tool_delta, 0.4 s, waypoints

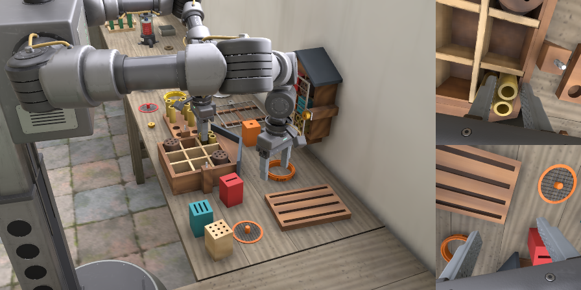R 152 638 875, 0 100 0, -73 0 -68, 74. L -53 698 1157, 0 100 0, -34 0 94, 33. Base. Camera 1585, 0 54 84, 100 0 0

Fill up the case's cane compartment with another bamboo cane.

R500500500 L500500485500500500506 B500500500
